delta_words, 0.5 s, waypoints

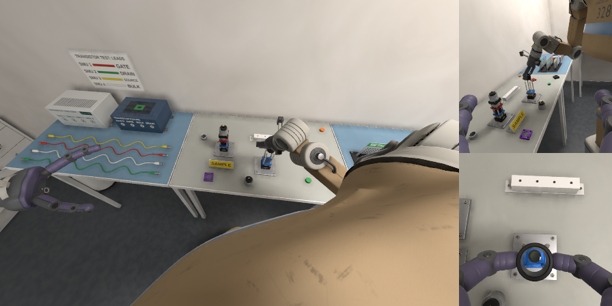R 174 500 384, 5 87 49, 99 0 -11, 29, tips 0 -24 130, 0 22 130. L -318 314 161, 96 7 29, 28 12 -95, 126, tips 0 75 146, 0 -74 147. Base. Camera 647, 0 81 58, 100 0 0

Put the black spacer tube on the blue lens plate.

R right 2 down 5 away 2 close 15t500505498i500492497 L right 0 B500500500
